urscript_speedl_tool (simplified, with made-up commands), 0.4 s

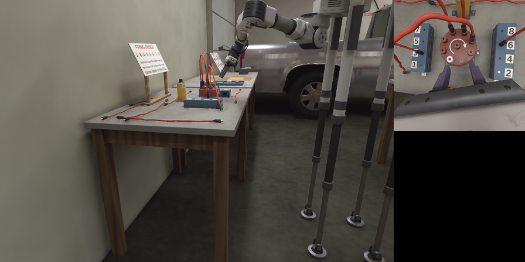R 144 148 1521, -51 86 -1, -2 0 100, 44. Base. Camera 1102, -1 31 95, 100 3 0

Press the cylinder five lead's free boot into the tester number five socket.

speedl(in_tool([-0.046, -0.242, -0.049, -0.37, -0.58, 0.95]), a=5)
rq_move(154)
set_base([0.000, 0.000, 0.000])
